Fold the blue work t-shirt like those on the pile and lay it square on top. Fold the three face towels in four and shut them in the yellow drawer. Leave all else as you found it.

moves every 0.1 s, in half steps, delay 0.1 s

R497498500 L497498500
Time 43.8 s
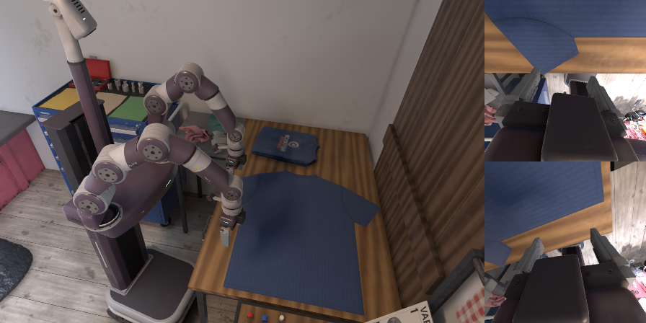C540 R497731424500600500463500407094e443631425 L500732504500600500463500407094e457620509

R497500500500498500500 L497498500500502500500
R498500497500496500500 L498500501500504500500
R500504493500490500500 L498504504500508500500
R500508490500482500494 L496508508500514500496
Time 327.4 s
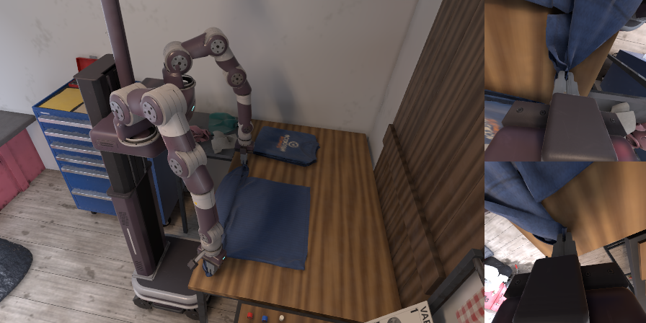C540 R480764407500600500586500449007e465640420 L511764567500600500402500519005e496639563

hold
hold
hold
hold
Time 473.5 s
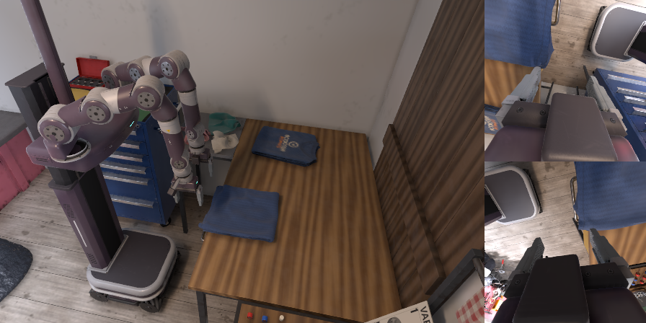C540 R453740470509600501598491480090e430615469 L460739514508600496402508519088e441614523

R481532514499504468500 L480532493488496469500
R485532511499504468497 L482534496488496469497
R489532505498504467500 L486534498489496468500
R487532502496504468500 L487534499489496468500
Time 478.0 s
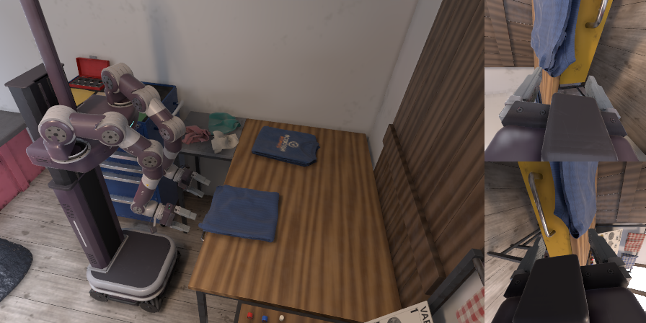C540 R456768465592537489537407496087e420681475 L467768518590537476464593509087e433682520

R526498498 L527498493
R526498496 L529496492
R528498494 L527496493502500499500
R528498494 L528498494
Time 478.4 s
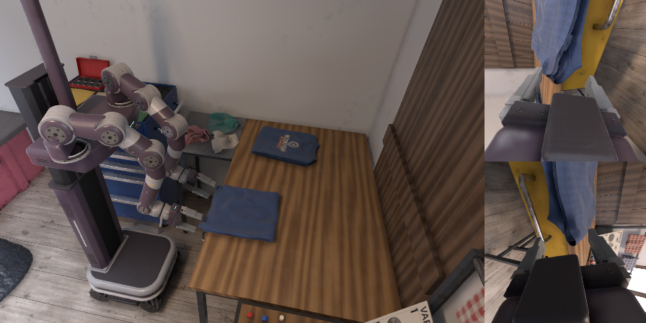C540 R462768465592537489537407496087e422679474 L473768516590537476464593509087e435680522

R528498494500500503500 L528500494
R528496494500500503497 L525498494500500500497
R525490494500500500500 L524490495
R522484494500500500489 L524482495500500500488
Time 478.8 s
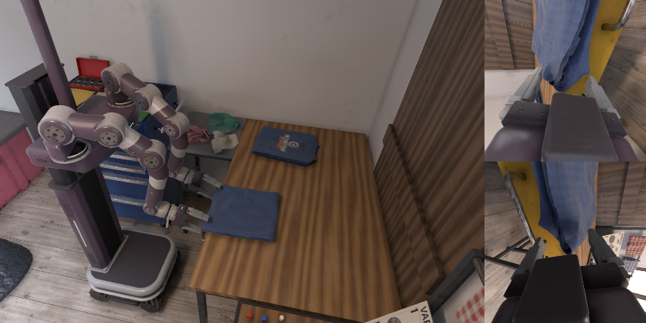C540 R469768463592538489538408496083e423678471 L480768515590537476464593510084e437679523

R515478497 L516478498
R507472500500500500480 L507472500500500500480
R500466500 L500468500
R496470501500500500488 L497468500500500500488
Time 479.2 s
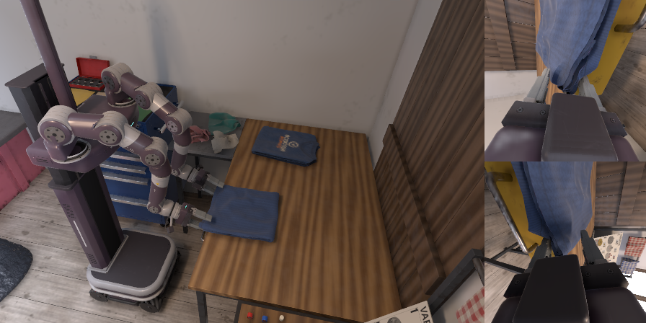C540 R473763463592538489538408496052e426673470 L484763514590537476464593510052e439674524

R502482499 L500482500
R508496497500502497495 L507496500500500500496
R509502499 L509502499
R507502500500500500500 L506502498
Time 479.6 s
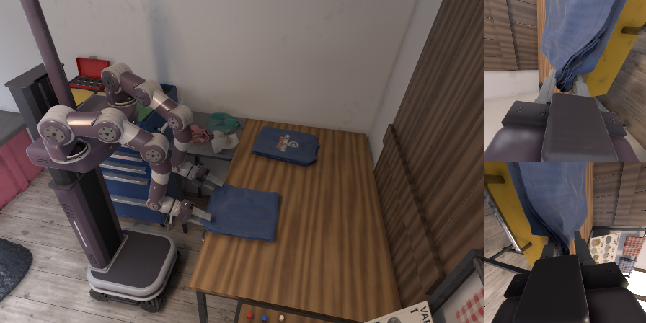C540 R473760462592538488537407496035e427670470 L484760514590538476464593510036e441670523

hold
hold
L498498501
hold
L500498500499500498497
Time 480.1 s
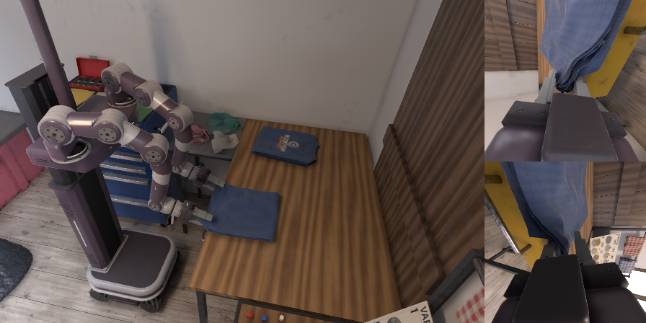C540 R474760462592538489538407496035e427670470 L485760514590538476464593510036e441671524

R503500500 L500498500
R504500499500500500496 L500498500500500500497
R504500499 L503498500
R506498501 L503498500
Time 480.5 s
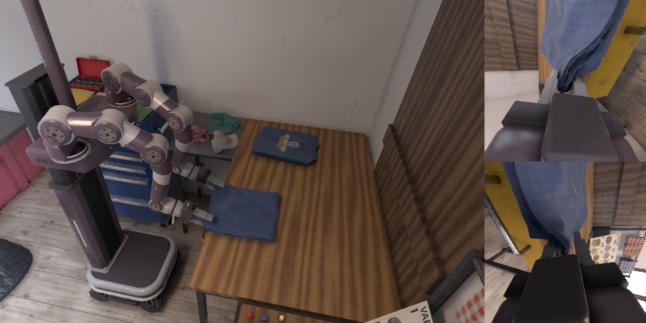C540 R475760462592538489538407496031e427670470 L486760514590537476464593510030e441671524

R503498500
hold
hold
R498498501500498500468 L498498501497500500490
L498498501497500500490
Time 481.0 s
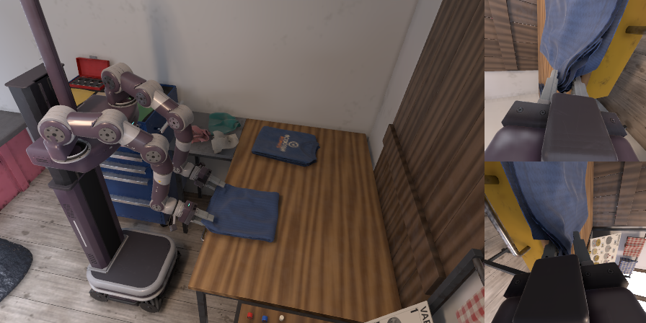C540 R476760462592538489538407496031e427670470 L486760514590537476464593510030e441671524

L500498500500498500490
L499498498500498500490
L497498500500500500493
L498498501500500500494
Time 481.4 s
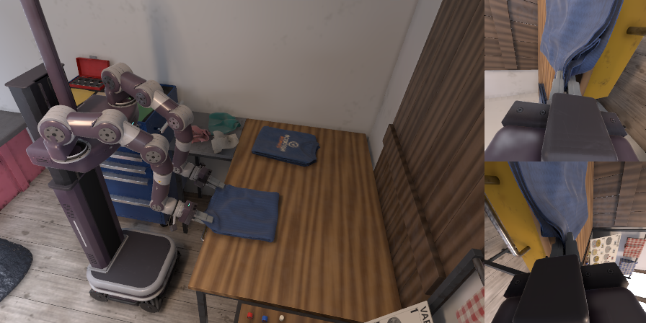C540 R476760462592538489538407496008e427670469 L486760514590537476464593509011e441671524

L498498501
hold
hold
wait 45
R499492498501500502500 L500492500501502502500
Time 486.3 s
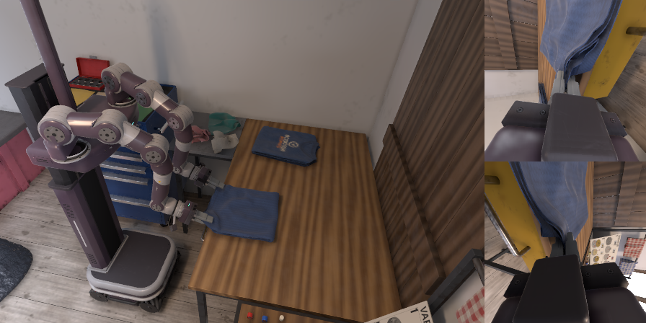C540 R476760462592538489538407496008e427670469 L486760514590537476464593509008e441671524

R502486499502500503500 L502484499502502506500
R504474499503500508500 L504474499503502510500
R508460497505500514500 L509462499503502515500
R512446496505498521500 L510448497503502520500
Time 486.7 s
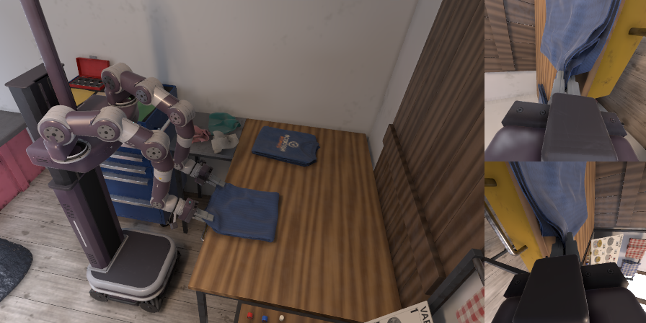C540 R477756462590543490542409494008e428665469 L487756514587543476459590511008e443665524

R515436497506498525500 L513436498504502526500
R516430495507498527500 L515430497506502528500
R516426495507498527500 L516428495506502528500
R516426495507498530500 L518428497504502529500
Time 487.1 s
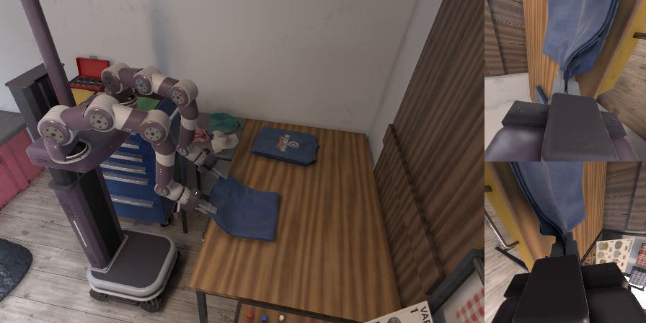C540 R480743461581559494558419491008e432643466 L491743513577559476443581514008e447643526

R518426497507498530500 L516428498505502531500
R516426498506500528500 L515428497508502529500
R513428498504500529500 L512428496508502529500
R512428499502500530500 L510428497508500529500
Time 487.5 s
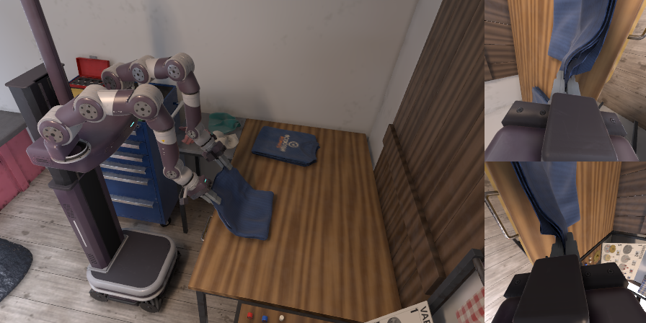C540 R484727460567575497574434488008e429619463 L494727512562575478427566518008e444619530

R509426499502500530500 L512428499511500529500
R506426498502500530500 L507426500513500528500
R503424500501500529500 L503424498510500527500
R497422502501500529500 L496422498510500527500
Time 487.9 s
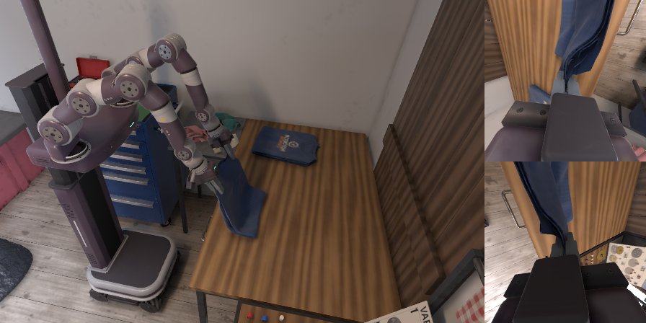C540 R486711460548587498587452488008e423603462 L496711512545588484415548522008e438602533

R491422501501500529500 L491422501510500525500
R488420504502500526500 L488420504510498525500
R486420505502500526500 L485420503509498526500
R479422505502502526500 L480424503509498526500
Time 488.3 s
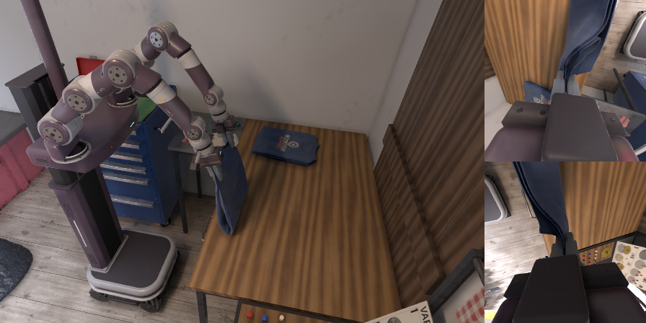C540 R484695460530595499595470487008e416593463 L495694512528596490408529524008e431592535

R472426506502504523500 L474426504508496521500
R470438507501504519500 L470438507506496518500
R470452507502502516500 L472452506505498514500
R478468506501502512500 L478468504503498510500
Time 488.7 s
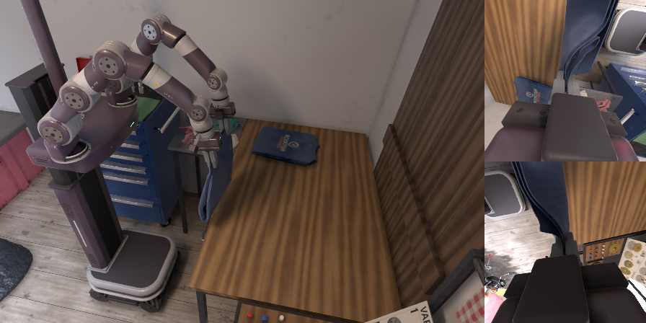C540 R479680461515599499598485485008e411587463 L489680513514599495404515523008e426587537

R488480504 L486482501502498506500
R494490502 L493492500
R496496501501500502500 L496496501501500502500
hold
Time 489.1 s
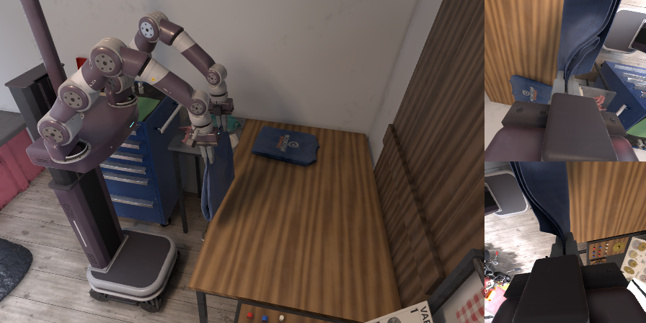C540 R476677462512599500598489484008e409585463 L487677514510599497403511522008e424585537

hold
hold
hold
L498496501
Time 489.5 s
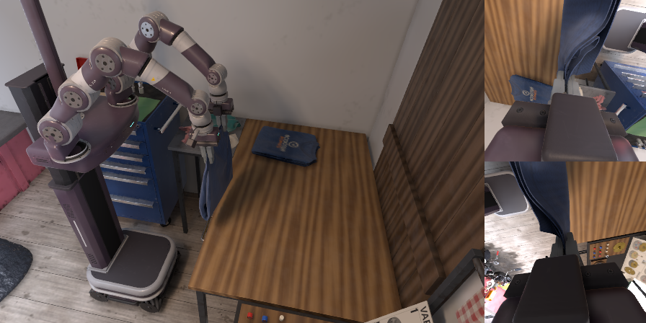C540 R476677462511599500598489484008e410585463 L487677514510599497403510522008e424585537

hold
hold
hold
hold
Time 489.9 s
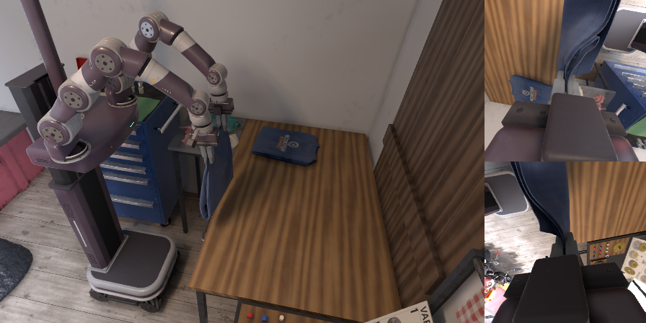C540 R476677462511599500598489484008e410585463 L487677514510599497403510522008e424585537

hold
hold
hold
hold
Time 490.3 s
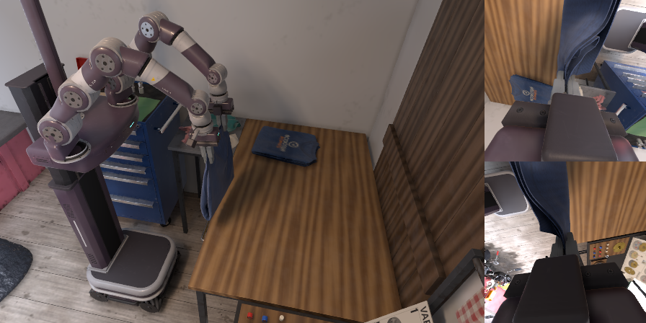C540 R476677462511599500598489484008e410585463 L487677514510599497403510522008e424585537

hold
hold
hold
hold
B502500500
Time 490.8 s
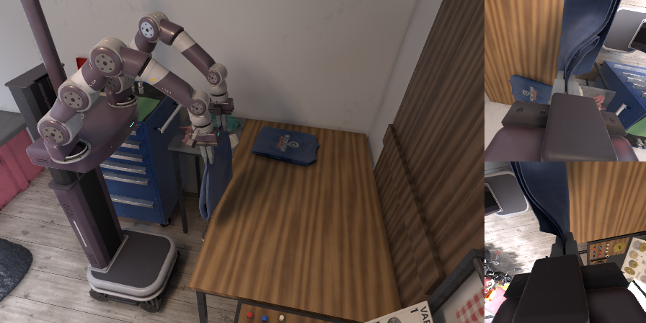C540 R476677462511599500598489484008e410585463 L487677514510599497403510522008e424585537

B507500502
B515501504
B523502506
B531502509
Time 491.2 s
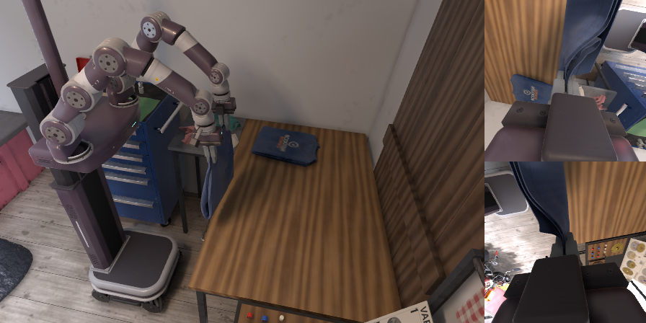C540 R480676462512599500598489485008e413585463 L490676514511599497403511522008e428585537

B539502511
B545503512
B550504513
B554504515
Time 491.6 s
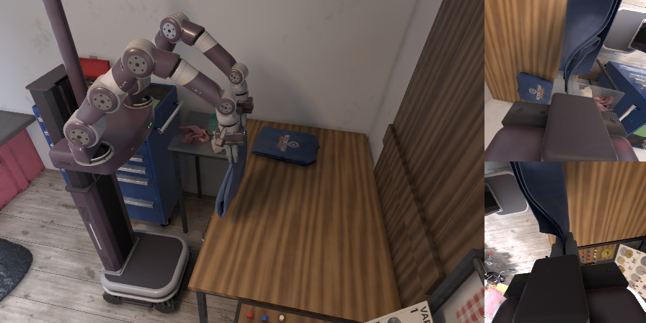C540 R501677464511599500599489488008e431585463 L509677517510599497402511518008e443585537

B556504516
B558504516
B559504516
B558504516
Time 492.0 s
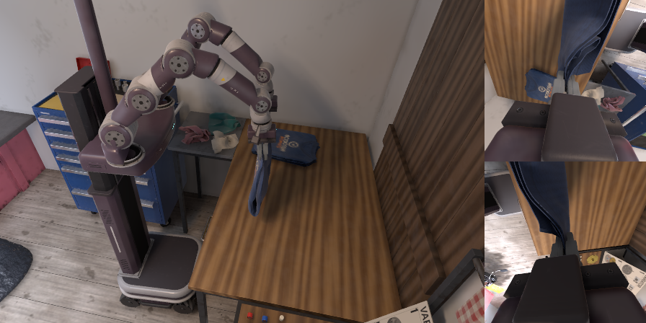C540 R528677469511599501599489493008e458585464 L534677522510599498401510514008e467585539

B556504515
B553504514
B549503513
B542502512
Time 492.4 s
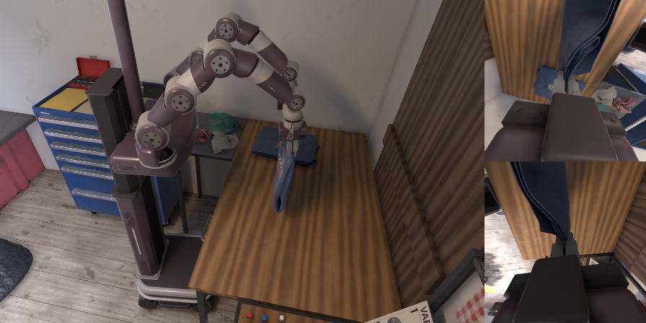C540 R555677474511599501599489498008e485585467 L558677527510599498401510509008e490585542

B535502510
B528502508
B521502506
B513501504
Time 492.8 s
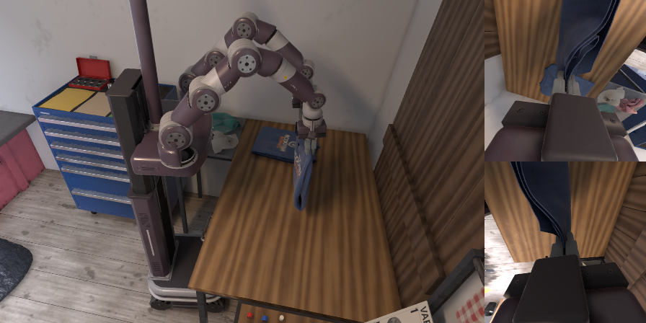C540 R570677478511599502599489501008e502585469 L572677531510599499401510506008e505585544

B506501502
B507505506
B515512514
B525521523
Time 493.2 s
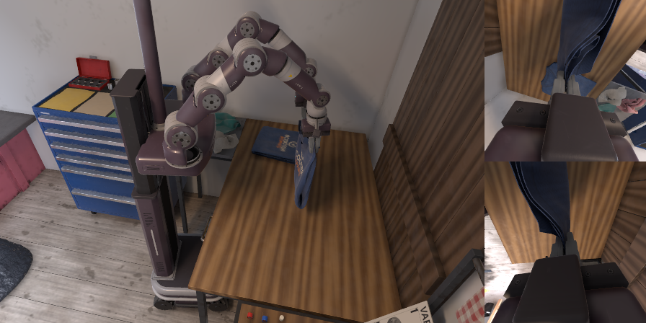C540 R574676481511599502599488502008e507585471 L574676535511599499401511504008e509585546

B534528531
B541533538
B545538542
B546539544
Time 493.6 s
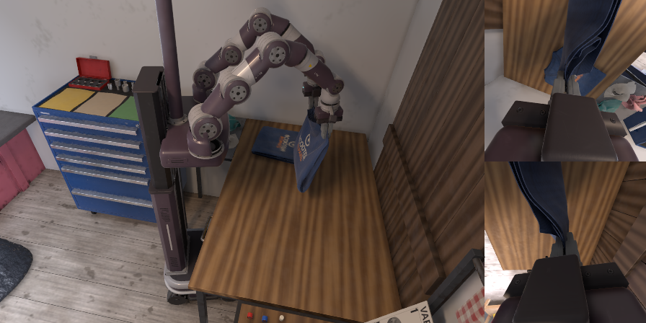C540 R593677509510599503599489513008e526586489 L588677562510599500401510494008e520585564

B545538543
B542536540
B537531535
B530525529
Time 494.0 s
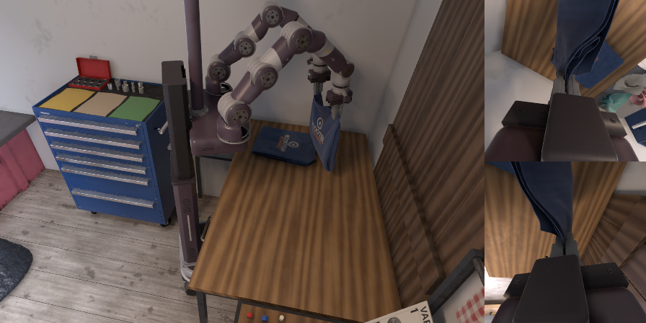C540 R611677546510599504596489525008e547585517 L599677598510599501402510482008e531585591

B521517520
B511509510
hold
hold
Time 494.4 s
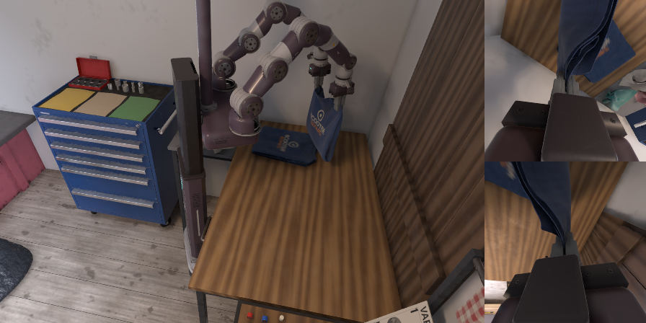C540 R617677561510599504595489530008e556585532 L603677613510599501403510477008e536585604

hold
hold
hold
hold
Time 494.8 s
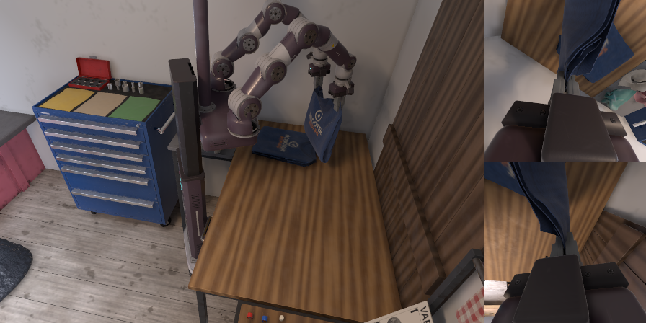C540 R616677560510599505595489530008e556585532 L602676611510599502403510477008e536585604

hold
hold
hold
hold
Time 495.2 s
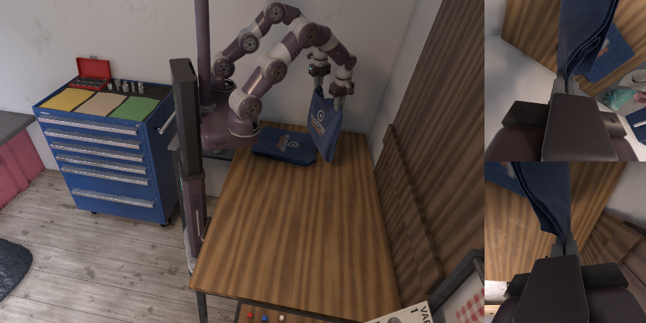C540 R616677560510599505595489530008e556585532 L602677611510599502403510477008e536585604

R492500503 L495500504
R484498505500502500500 L488500507500502500500
R469496508498506501500 L477498512500504500500
R452496513498510501500 L466496518500506503500
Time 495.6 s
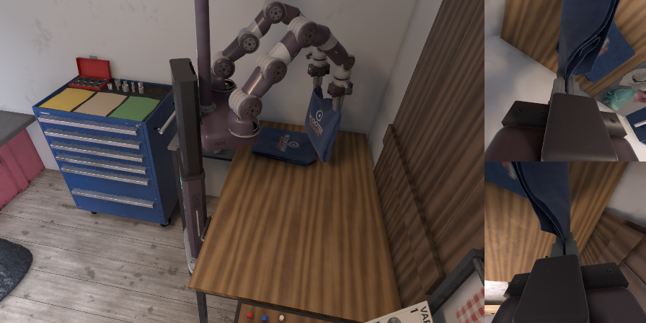C540 R614677561510599505595489528008e555584532 L601677612510599502403510478008e535585605

R435496520500512503500 L455496523500510503500
R423496524500514503500 L448496528501512502500
R422498525500514503500 L445498530501512504500
R419498524499514506500 L445498530501512504500
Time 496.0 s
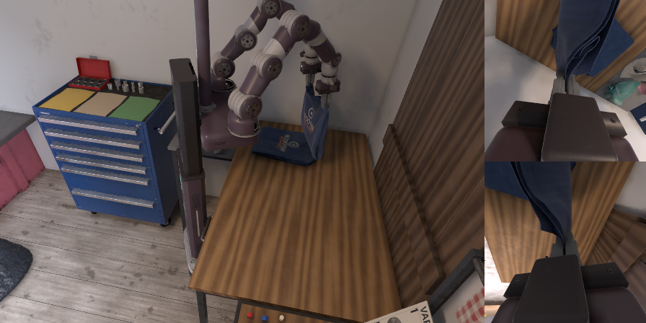C540 R600677565510599503598490519008e548580533 L591677618509600501401509486008e530580607

R422498525499516506500 L447498529501512504500
R422498525499516506500 L446498527501512504500
R419498524499516506500 L446498527500512503500
R419498524498516504500 L447498526501512502500
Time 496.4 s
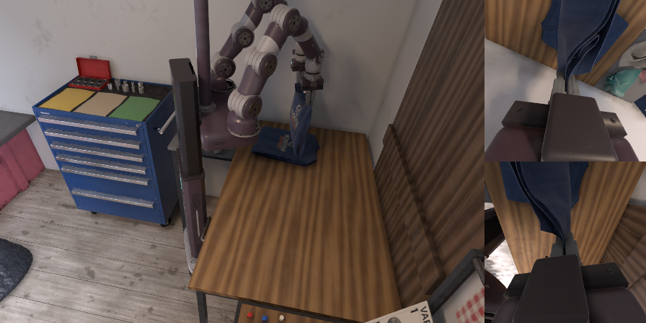C540 R583677571507600501599493507008e539576535 L579677624507600500400507495008e524576610

R420498526500516503500 L447498526502512503500
R420498526501514504500 L446498524501512504500
R420498526502514506500 L448498523501514504500
R418500527500516507500 L450498524501514504500
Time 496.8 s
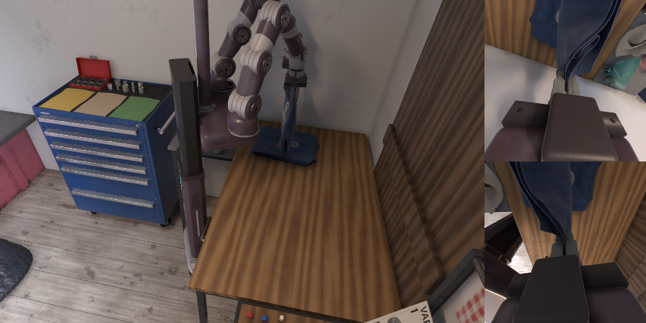C540 R565677577506600500600494496008e530573537 L568677630505600499400505505008e517573612

R418500527499516506500 L450500524501514504500
R418500527501514504500 L448500523501516504500
R418500527502514506500 L448500523502516506500
R422502525502516506500 L448502520504514505500
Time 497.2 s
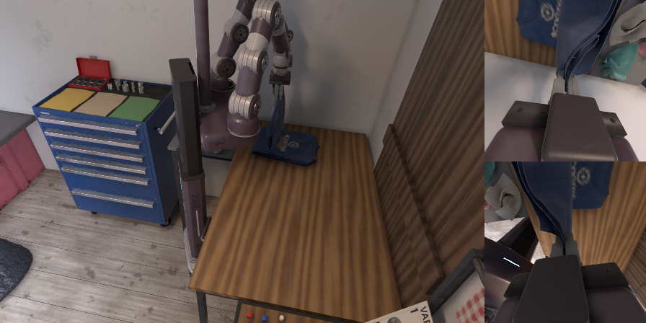C540 R548677584503600500599497484008e523572539 L557677636503600499401503516008e512571614

R424504525502514506500 L450504519502514503500
R428508523501512504500 L451506518501514502500
R440516516500510503500 L458514513501510502500
R454522511501508502500 L466522508501506502500
